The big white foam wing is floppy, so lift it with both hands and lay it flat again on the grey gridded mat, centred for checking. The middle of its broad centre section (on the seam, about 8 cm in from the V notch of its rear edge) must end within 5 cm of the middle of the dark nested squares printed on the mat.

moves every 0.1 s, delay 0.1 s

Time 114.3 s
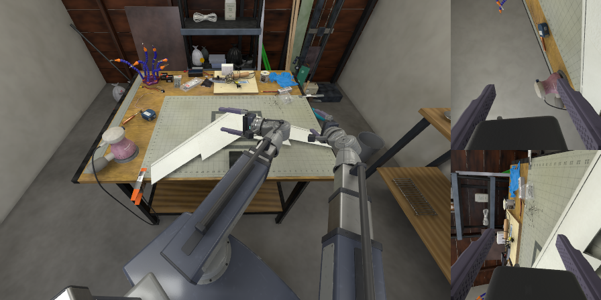C551 R601637404497536593502593464080e593614322 L498626393413518546507597475080e537614344

done
